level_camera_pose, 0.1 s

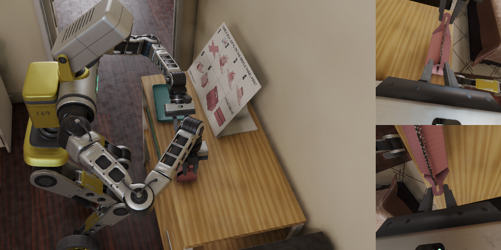R 85 1202 818, 3 99 -13, 99 0 17, 26. L 56 1197 980, 13 70 -70, -98 0 -18, 26. Base. Camera 1316, 5 76 65, 100 -6 0
R521800455503599487599500517026 L514799495513570430402500482026 B500500500

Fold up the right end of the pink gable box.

R521800456503599487599500517023 L514800495513570430402500482023
